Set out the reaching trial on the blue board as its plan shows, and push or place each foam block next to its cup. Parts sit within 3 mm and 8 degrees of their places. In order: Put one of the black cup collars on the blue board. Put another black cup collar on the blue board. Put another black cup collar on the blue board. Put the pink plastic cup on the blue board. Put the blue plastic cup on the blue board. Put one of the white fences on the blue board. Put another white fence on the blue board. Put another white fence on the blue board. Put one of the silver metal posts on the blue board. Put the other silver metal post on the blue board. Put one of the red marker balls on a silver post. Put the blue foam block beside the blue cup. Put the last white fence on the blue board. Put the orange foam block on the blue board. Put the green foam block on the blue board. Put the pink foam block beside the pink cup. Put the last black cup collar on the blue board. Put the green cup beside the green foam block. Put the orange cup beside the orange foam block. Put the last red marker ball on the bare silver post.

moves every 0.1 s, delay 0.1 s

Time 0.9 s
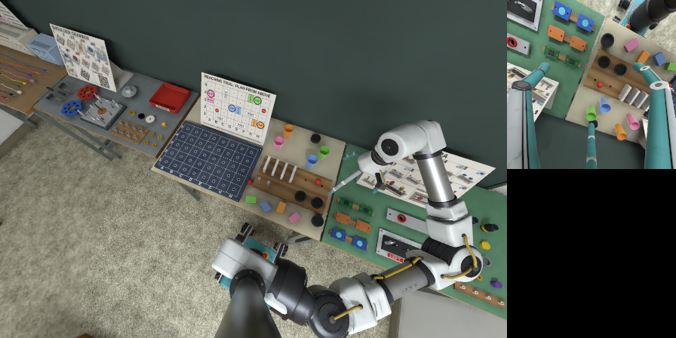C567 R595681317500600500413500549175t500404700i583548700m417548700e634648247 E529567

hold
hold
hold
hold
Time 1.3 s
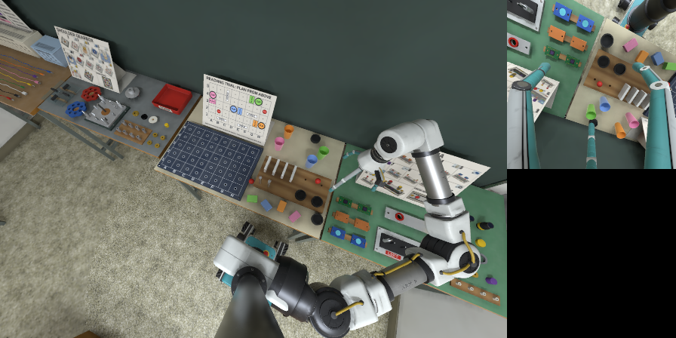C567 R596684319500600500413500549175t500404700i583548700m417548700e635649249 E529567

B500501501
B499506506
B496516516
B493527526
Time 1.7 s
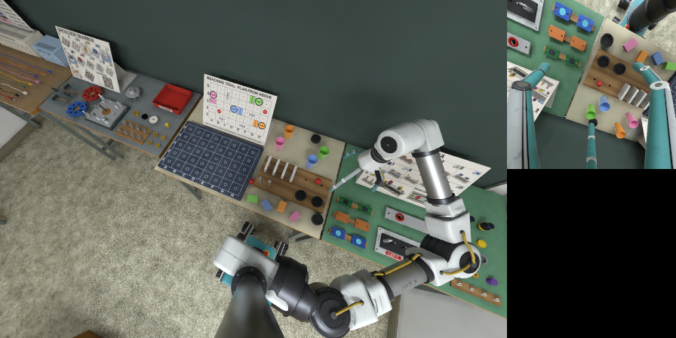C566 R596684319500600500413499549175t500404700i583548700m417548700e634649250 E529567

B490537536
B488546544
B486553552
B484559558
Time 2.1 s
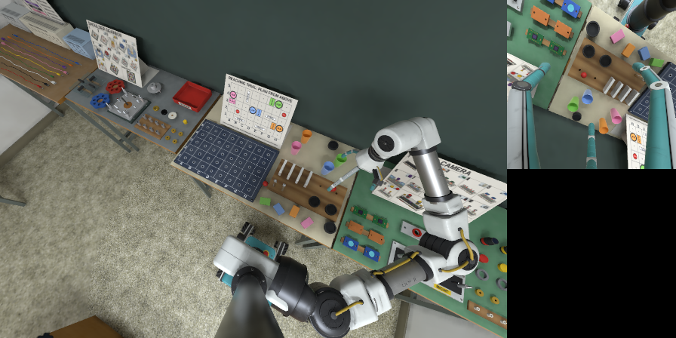C566 R593684321499600500413499549175t500404700i583548700m417548700e630648253 E529567

B482563564
B480566567
B479567568
B479567568
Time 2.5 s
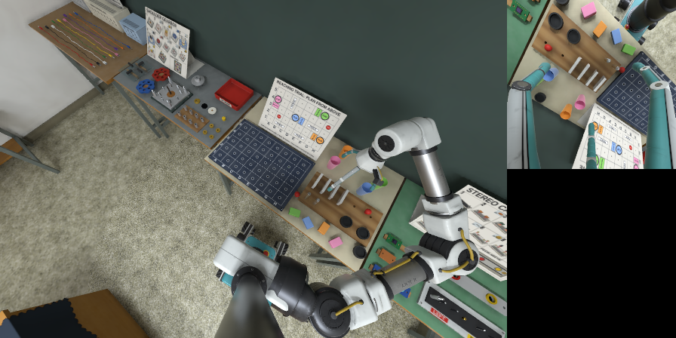C567 R594683320500600500413500549175t500404700i583548700m417548700e633648251 E529567

B481566567
B482563564
B483559559
B485553553
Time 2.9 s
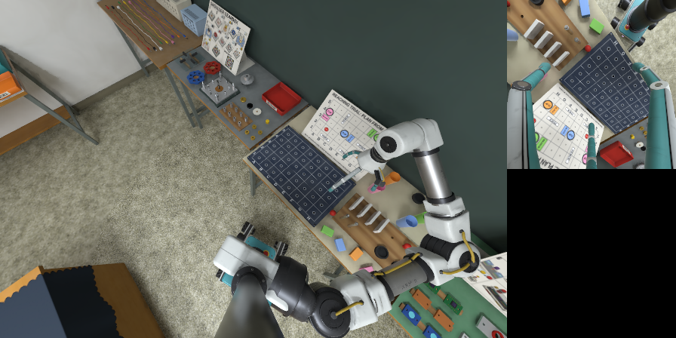C567 R596683319500600500413500549175t500404700i583548700m417548700e635649249 E529567

B488545545
B490536536
B493527527
B496517517
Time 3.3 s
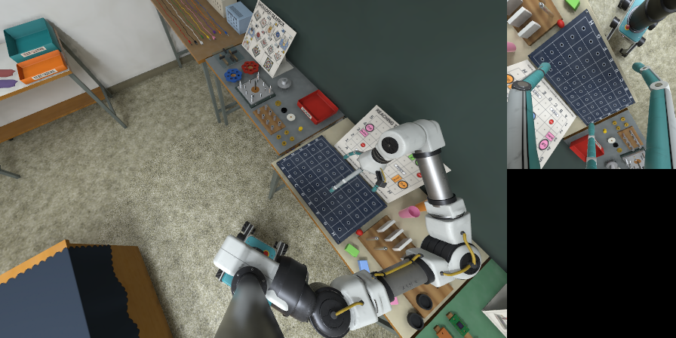C567 R598683318500600500413500549175t500404700i583548700m417548700e638649246 E529567

hold
hold
hold
hold
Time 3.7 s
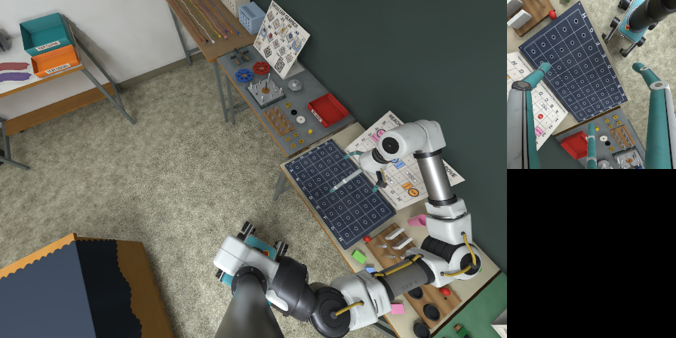C567 R598683318500600500413500549175t500404700i583548700m417548700e638649246 E529567

hold
hold
hold
hold
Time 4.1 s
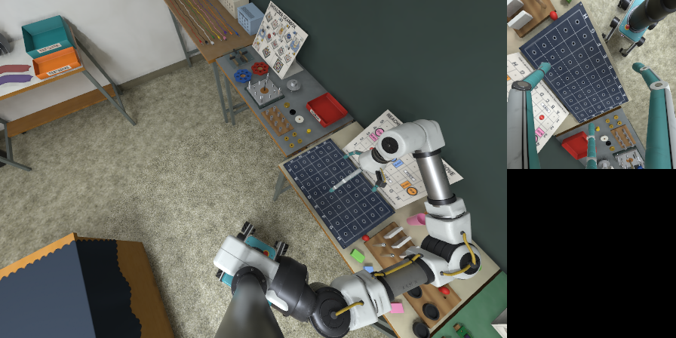C567 R596684319500600500413500549175t500404700i583548700m417548700e635649249 E529567

hold
hold
E497500
E482499
E454497
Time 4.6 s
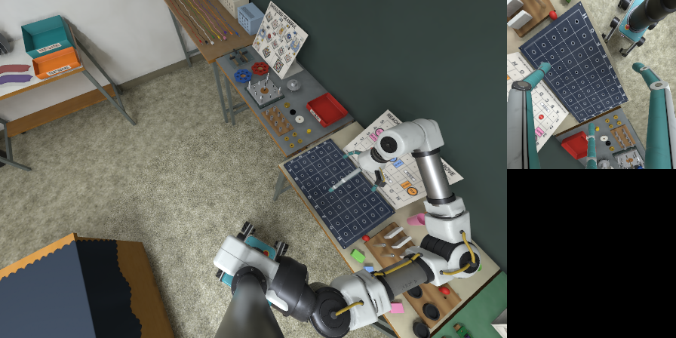C567 R596684319500600500413500549175t500404700i583548700m417548700e635649249 E529567

E420494
E388491
E364490
E351489
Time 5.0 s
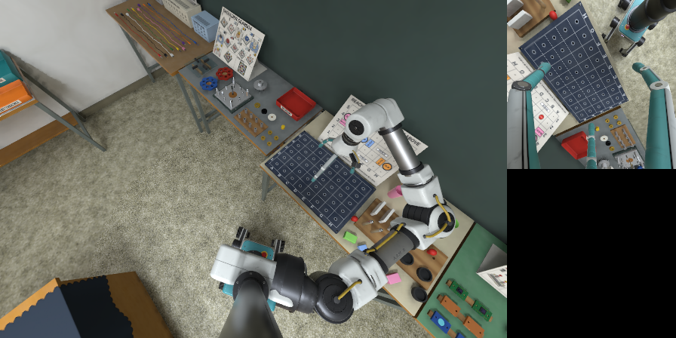C566 R571684341500600500403500525175t500404700i583548700m417548700e627649284 E514566

E351489
E365490
E390492
E425495
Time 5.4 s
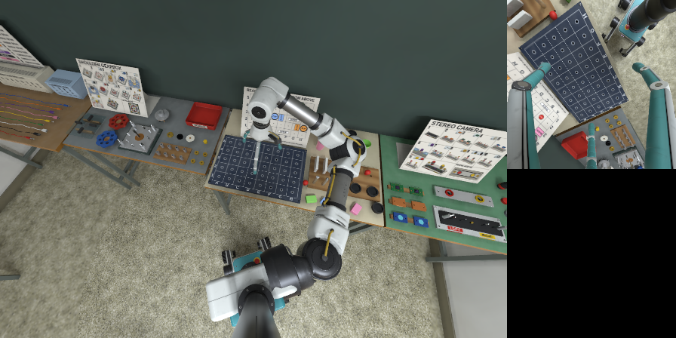C563 R498684362500600500407500464175t500404700i583548700m417548700e576650347 E479563

hold
hold
hold
hold
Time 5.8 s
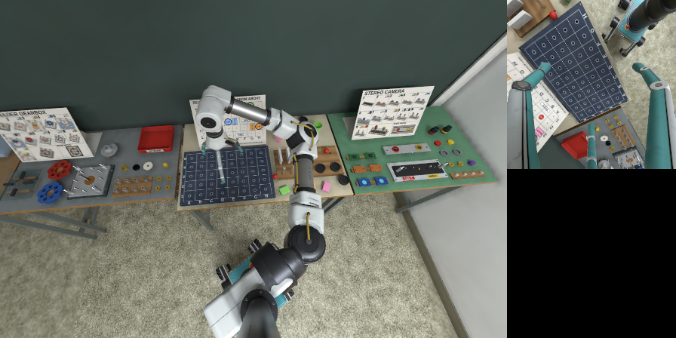C562 R465685357500600500419500442175t500404700i583548700m417548700e545650363 E464562

hold
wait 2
R504500500t500505500i495497500m505497500
R509502501t500511500i491495500m509495500e517496498
R520506505500499500500t500512500i490494500m510494500e529493496
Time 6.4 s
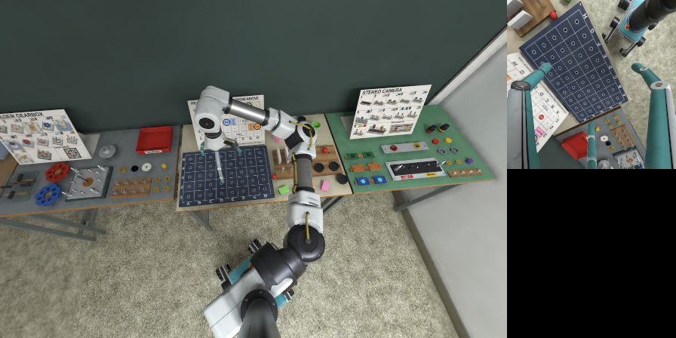C562 R465685357500600500419500441171t500408700i580546700m420546700e545650363 E464562

R530509508t500511500i491495500m509495500e543486492
R542514512t500511500i490495500m510495500e555491489
R552517514500498500500t500511500i491495500m509495500e564497484
R561521516t500511500i491494500m509494500e568507480
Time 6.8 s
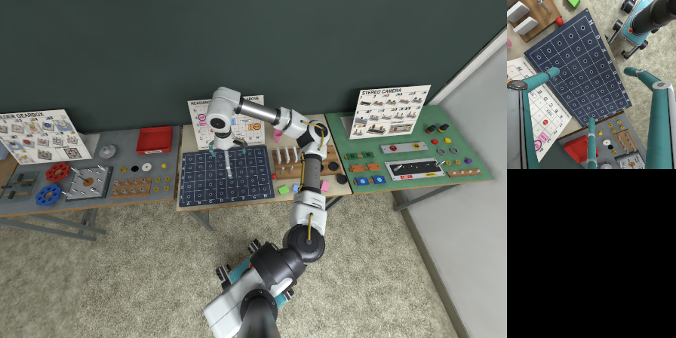C562 R475689361500600500419500441140t500424700i566538700m434538700e556647361 E464562

R565520517500498500500t500511500i491494500m509494500e567511476
R568520515500498500500t500511500i490494500m510494500
R569520514500498500500t500511500i490495500m510495500
R569519513500498500500t500511500i490495500m510495500
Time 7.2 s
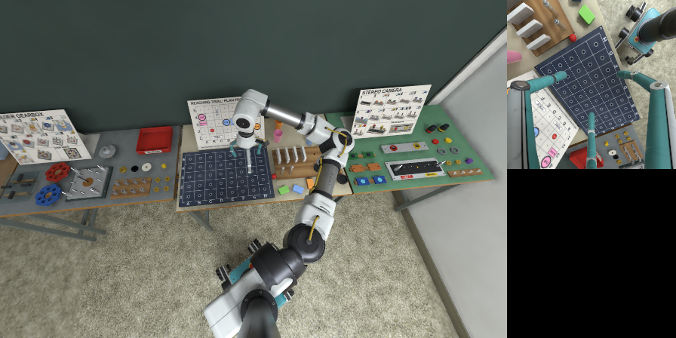C562 R496695366499600500421499439111t500439700i554531700m446531700e577649354 E464562

R569519512500498499500t500511500i490494500m510494500
R570519510500498499500t500512500i490494500m510494500
R570518509500498499500t500501500i499499500m501499500
R570518507500498500500t500510498i487493498m513493498
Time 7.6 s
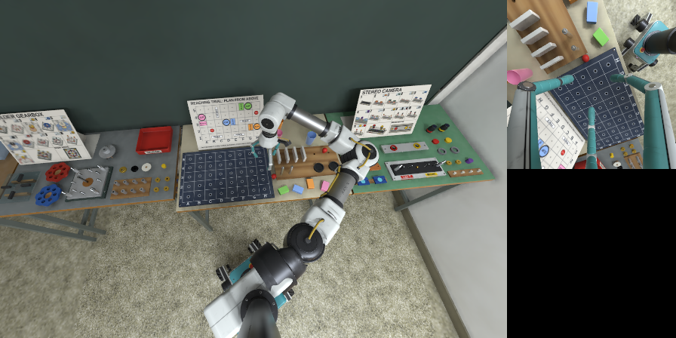C562 R518702370500600500422499437081t500454700i541524700m459524700e596652342 E464562

R571518506501498500500t500503500i498499500m502499500
R571518504501498499500t500501500i498499500m502499500
R571518503501498499500t500499501i502501501m498501501
R571518501500498499500e535499447
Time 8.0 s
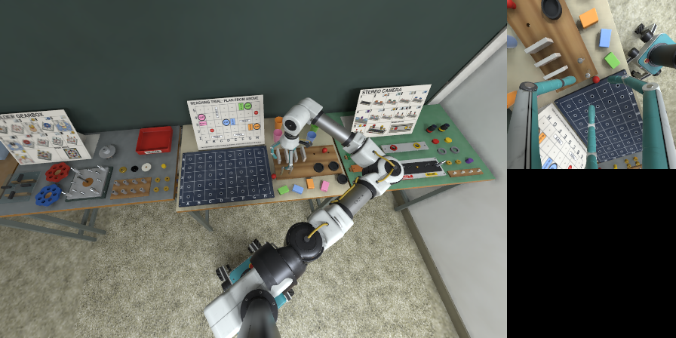C562 R540708373499600500424500435074t500456699i538522699m462522699e611652326 E464562

R571518500500498500500
R571519498500498500500
R571519497500498500500
R571519495500498499500e519497453
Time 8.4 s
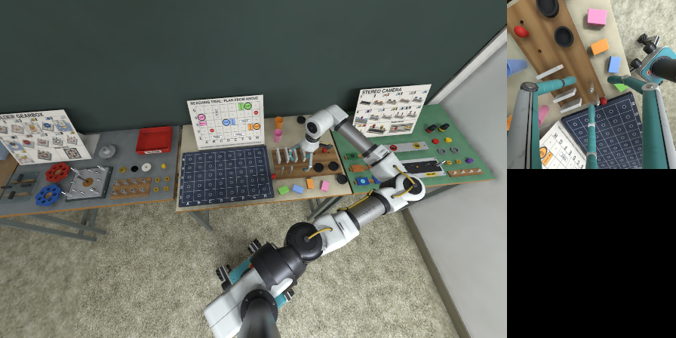C562 R563715373499600500425499433073t500458700i537522700m463522700e621651309 E464562

R571519494500498499500e516500456
R570520493501498499500
R570520491501498500500
R570521490501498500500
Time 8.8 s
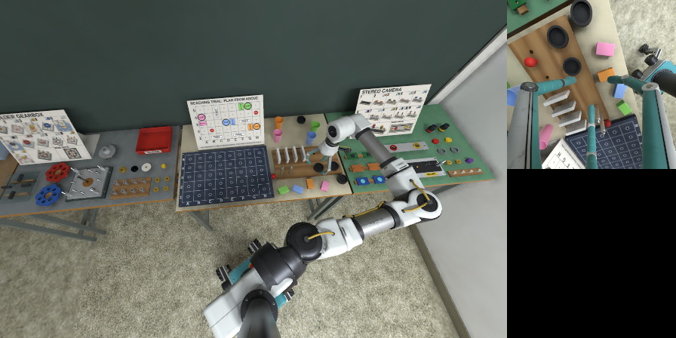C562 R586722372500600500427499432073t500458700i537522700m463522700e627650294 E464562

R570521489500498500500e507502468
R568521489500498499500e505505474
R564521489500498499500
R557520489501498499500
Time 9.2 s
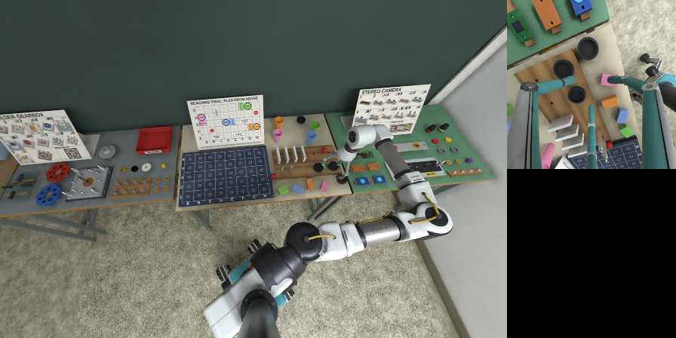C562 R608729369499600500429499430073t500458700i537522700m463522700e629650283 E464562

R549519490
R536520492501499499500
R523521495500499499500
R511519498
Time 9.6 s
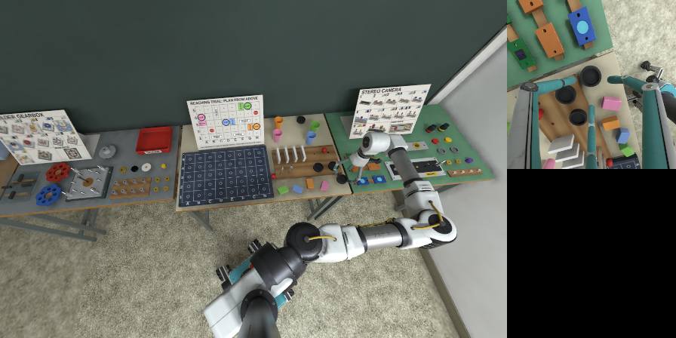C562 R623736366499600500430500429073t500458700i537522700m463522700e630651277 E464562

R504515499
hold
R499503499
hold
